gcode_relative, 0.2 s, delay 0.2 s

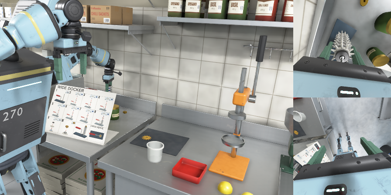R 428 -52 491, 0 0 -100, 0 -100 0, 110. L -20 848 151, -1 0 -100, 23 -97 0, 56. Base. Camera 1030 -730 684, -40 87 -29, 90 43 5

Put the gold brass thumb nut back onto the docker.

T2 G91 G1 X0.0 Y0.0 Z0.0 A0.0 B0.0 C0.0 S74.0
